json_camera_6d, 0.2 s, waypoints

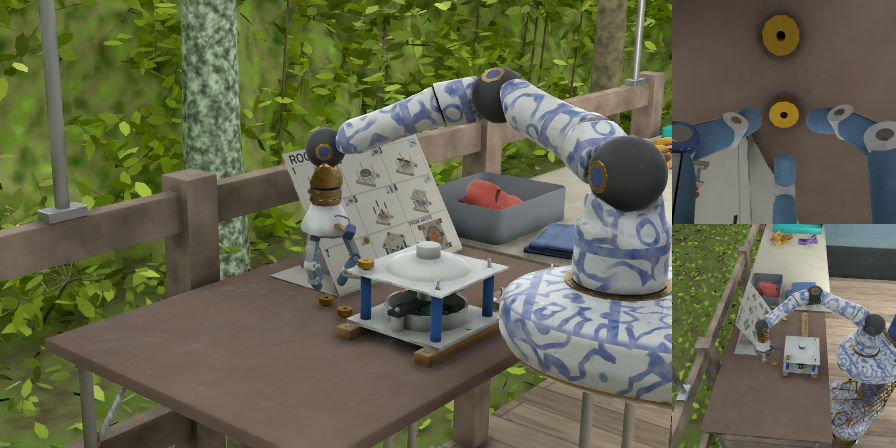R -19 103 1865, 0 96 28, -100 -1 2, 40, tips 0 -28 147, 24 14 146, -24 14 147. Base. Camera 665, 0 -96 -27
{"arm": {"position": [-0.019, 0.103, 1.865], "rotation": [-0.020, 0.282, -0.959, -1.000, -0.006, 0.019], "gripper": 0.040, "thumb": [0.000, -0.028, 0.147], "index": [0.024, 0.014, 0.146], "middle": [-0.024, 0.014, 0.147]}, "base": [0.000, 0.000, 0.000]}

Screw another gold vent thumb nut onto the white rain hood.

{"arm": {"position": [-0.019, 0.118, 1.868], "rotation": [-0.020, 0.281, -0.959, -1.000, -0.006, 0.019], "gripper": 0.040, "thumb": [0.000, -0.028, 0.146], "index": [0.025, 0.013, 0.146], "middle": [-0.024, 0.014, 0.147]}, "base": [0.000, 0.000, 0.000]}
